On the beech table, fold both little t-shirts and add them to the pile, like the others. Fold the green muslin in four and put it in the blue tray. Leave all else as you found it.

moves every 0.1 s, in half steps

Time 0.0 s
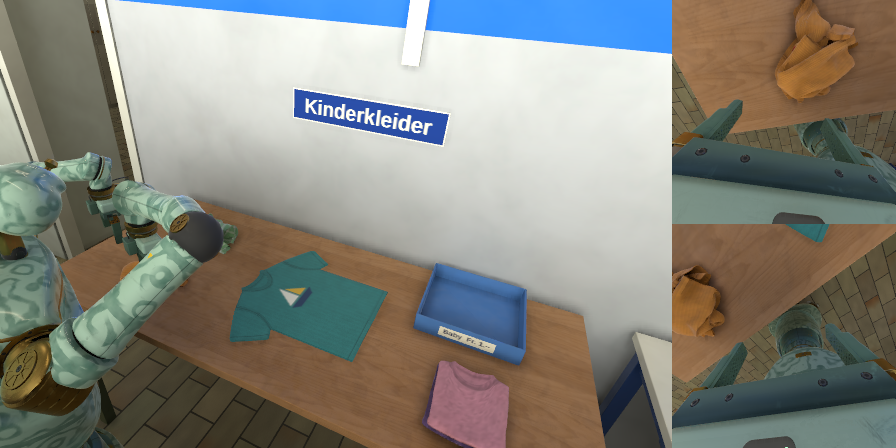C530 R392659444500600499568500427110e443594393 L336668502500600499568500427110e266630504

hold
B501498501
B504492505
R501500498 L501498498 B508483511
B511475516
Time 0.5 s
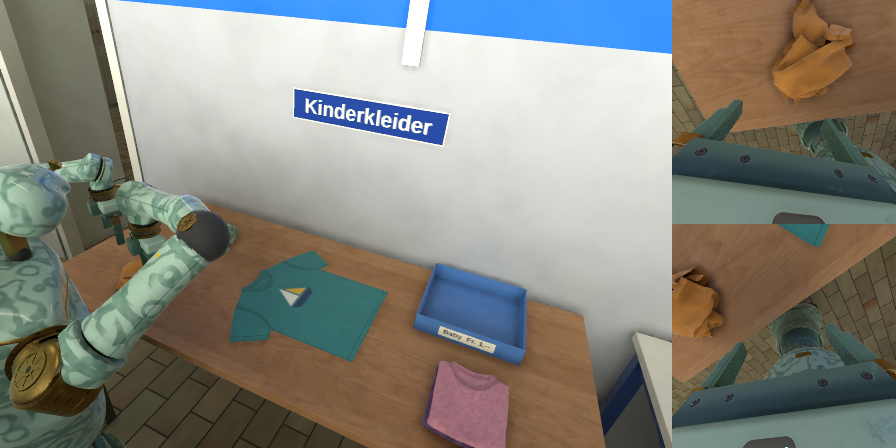C530 R395659443500600499570499428110e446594393 L338668500500600499570500428110e267630501

B515468520
B519461524
B522455528
B524450532
B526447534
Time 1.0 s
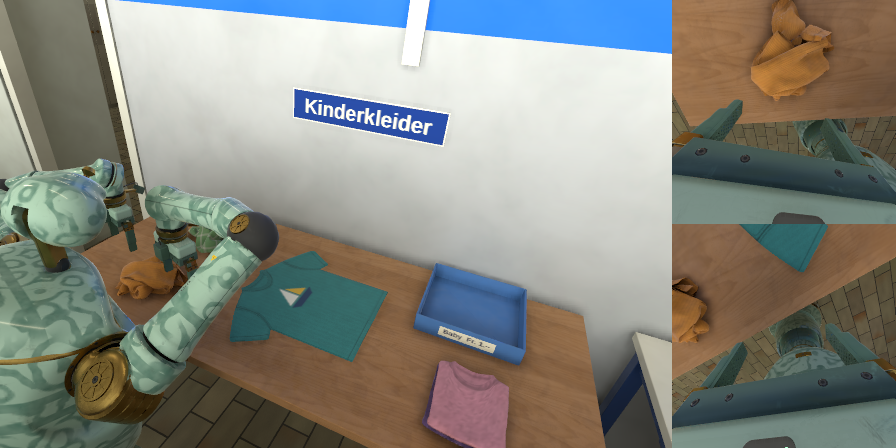C530 R413659440500600499577500436110e467594395 L350668491500600499577500436110e279630486

B528443536
B528442537
B529441537
B529442537
B527444535
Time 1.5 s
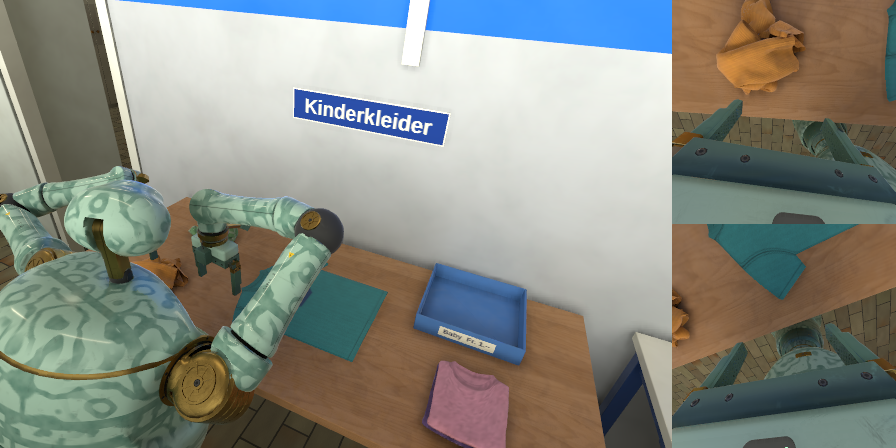C530 R435659439500600499584500446110e497594403 L366668482500600499584500446110e298630466

B525447533
B524451531
B521457527
B517463523
B514470519
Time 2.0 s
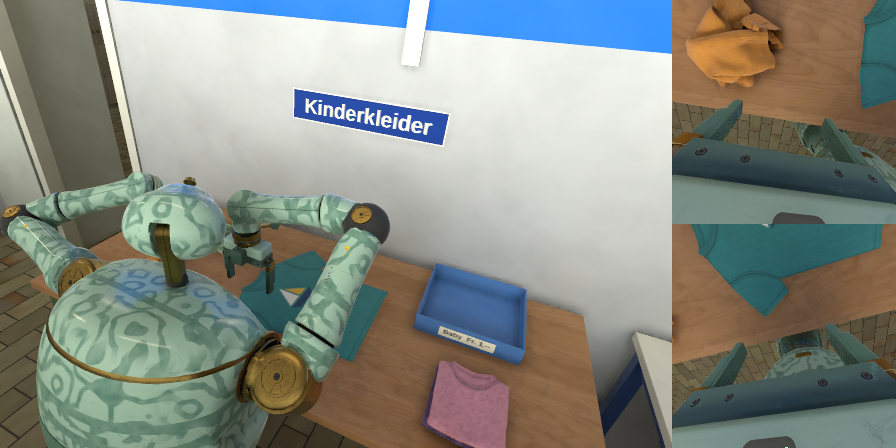C530 R455659441500600499590500456110e519594411 L382668475500600499590500456110e314630452

B510478514
B506486508
hold
hold
hold
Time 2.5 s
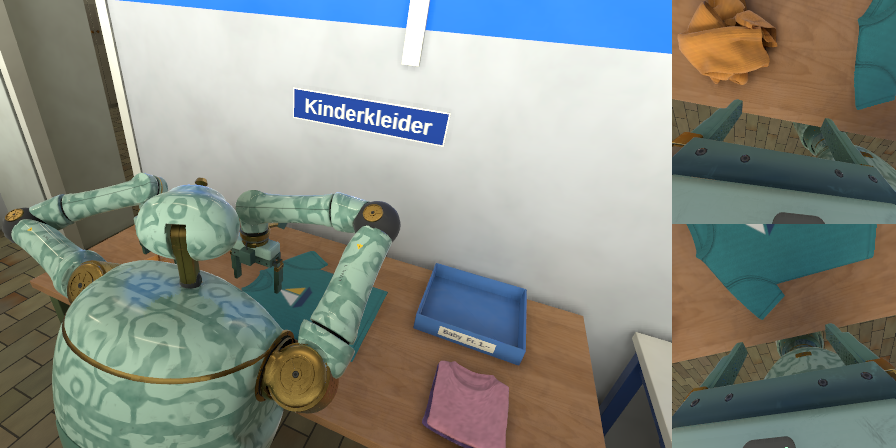C530 R458659441500600499591500458110e525594413 L384668474500600499591500458110e319630449

hold
hold
R536508518502500501460 L531506522501502498460
R570516536503500502460 L560512544501504496460
R587524546503500502460 L576514552501506496460e552460555
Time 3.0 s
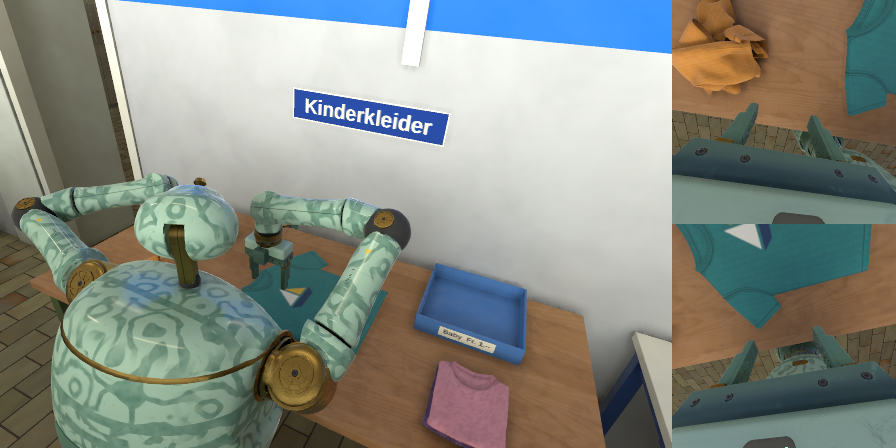C530 R468662446499600500591501458069e531597412 L392670480501600499590499457056e323625454

R586524545503498502469 L574516551502504497476
R580524543504498501500 L570518551503504495500
R578524542506500502500 L568518549502506494500
R578526542 L568520549502504494500
R578528542503500502500 L568522549502504494500
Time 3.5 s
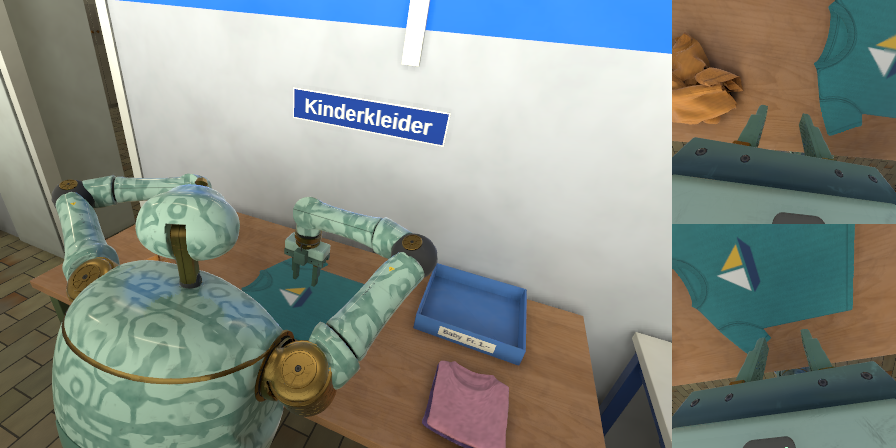C530 R490669458496600504591505459047e545608408 L411676494504600500588496453046e339619468

R576530541 L565524550503504495500
R575530542504500501500 L563524549503504495500
R574530541 L563524546502504497500
R572532540502500501500 L561526545501504496500
R572534540502500501500 L562528548501504496500
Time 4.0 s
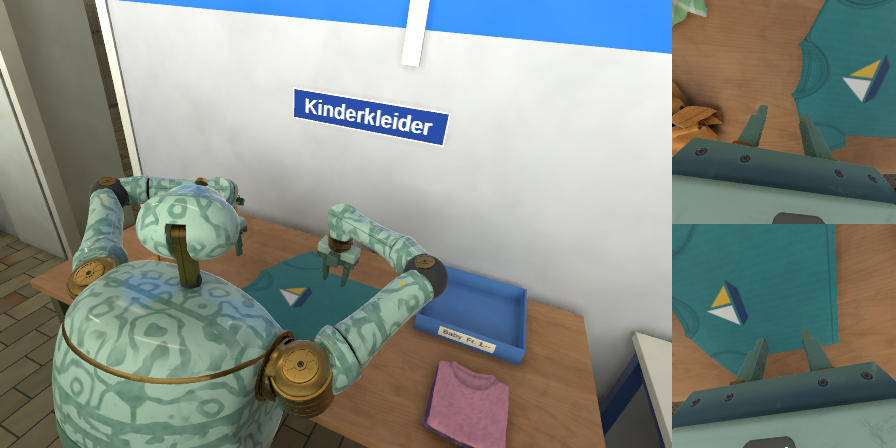C530 R510678470494600505591507459047e552619405 L428683507507600499586493450046e356620478

R572536543504500501500 L562530550502504497500
R576536545 L564532552502506497500
R577538546502500501500 L567534551501506496500
R574542544502500501500 L564536552501504496500
R571544545503500502500 L561538549502504497500
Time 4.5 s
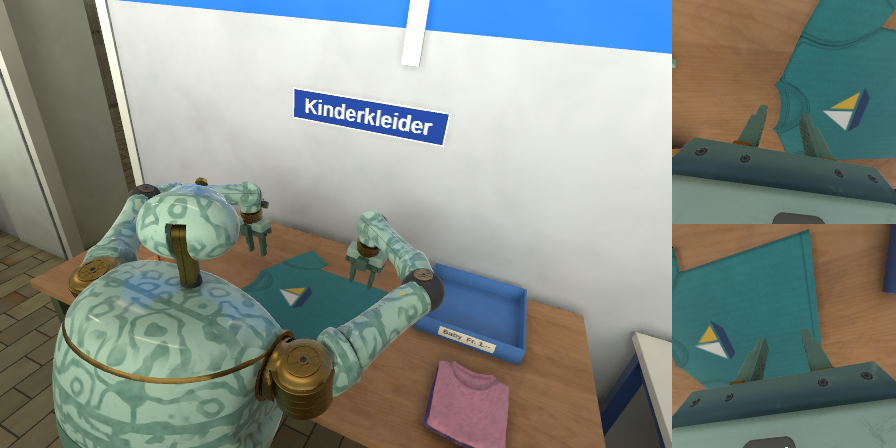C530 R531689482493600506591509459047e553630407 L445692521510600498584491446046e376627484

R566544541 L557538544502504497500
R559544538 L550538540501504498500
R547544530 L542538534
R537544523 L534536528
R526542518 L524534519
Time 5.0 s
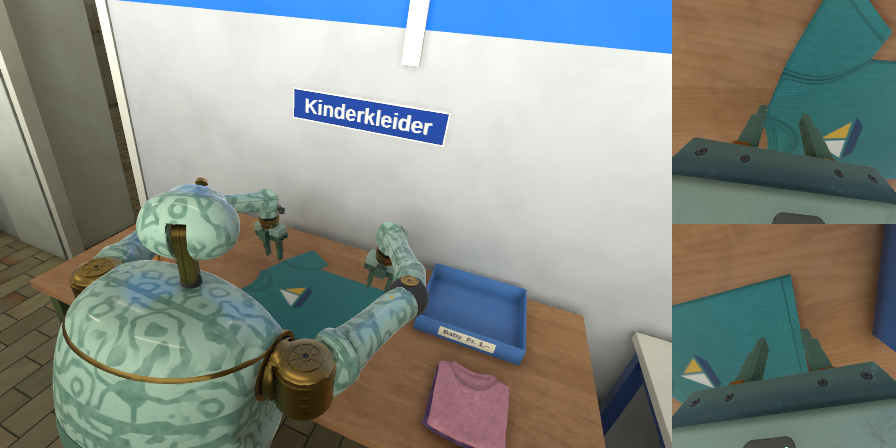C530 R545702490492599507591510460047e548640413 L456702531510599498582490444046e396637484

R517538514 L515532513
R507524507 L507520507
hold
hold
R498496499500500500500 L498496499501500498500
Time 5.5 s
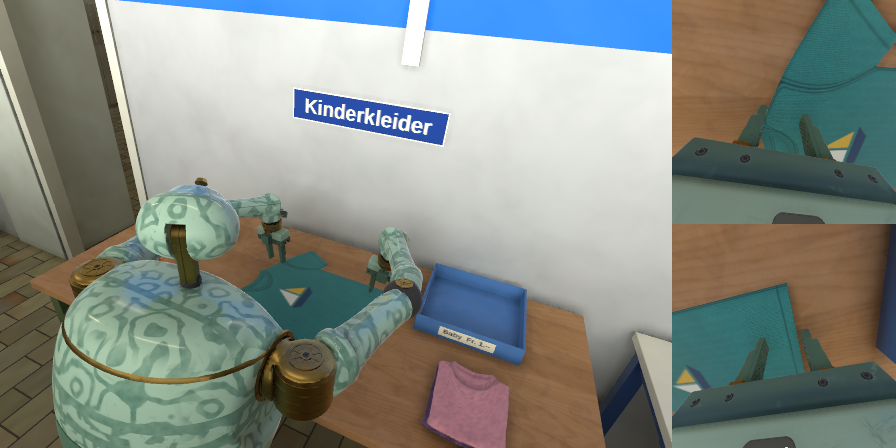C530 R546706492492599508591510460047e545643415 L458706532510599499582491444046e400640484

hold
hold
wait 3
R500496500
hold
R498498499
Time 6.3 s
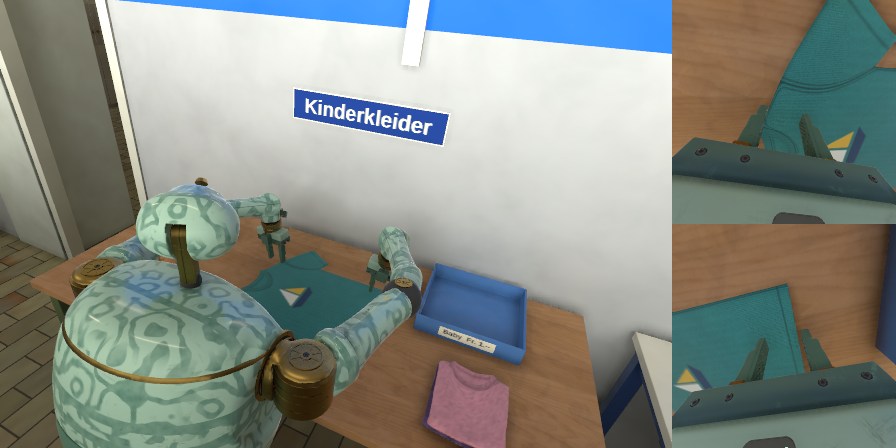C530 R546706492492599507591510460047e545643416 L458706532511599499582490444046e399640484

hold
hold
R501514498 L501512498
R501528498 L501528498
R500532500 L500532500
R500526500 L500526500e508508498
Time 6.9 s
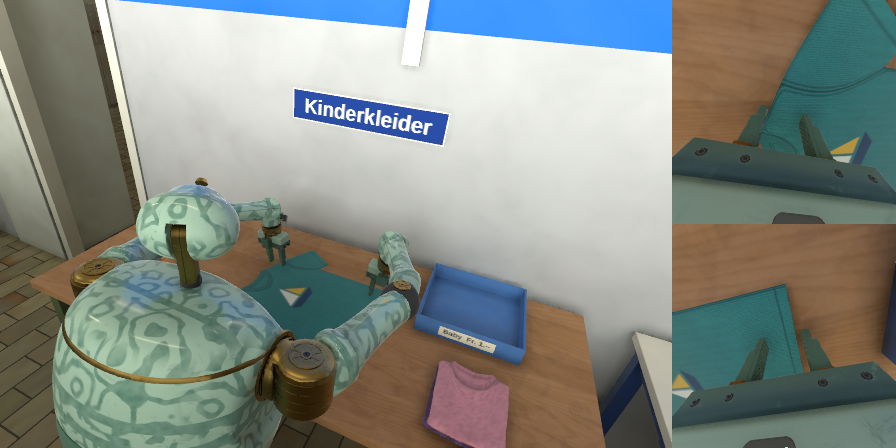C530 R547710492492599507591510460047e544646416 L458710532511599499582490444046e401643483

R499518497 L501518498
R501514498 L501514498
R500510500 L498510499
R497508501 L498506499
L498504499
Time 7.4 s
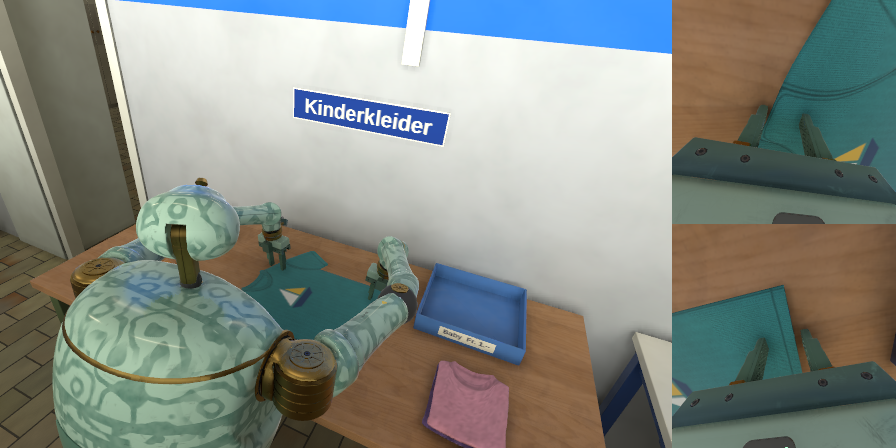C530 R547715492492599507591510460047e543648416 L458714532511599499582490444046e402644483

hold
hold
R488502504499500502492 L510504492500500500492
R477502508 L519504486
R476502510502500501492 L521502483
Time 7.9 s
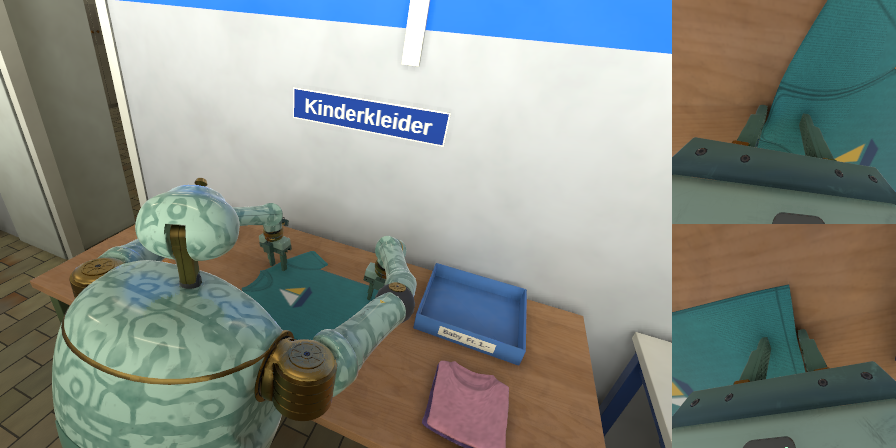C530 R544715493492599507591510460039e542648417 L459714531510599500582492444047e403644483

R484502506 L517502485
R491502503502500501492
L506502495
R499500502499500502492 L502502497498500499492
hold
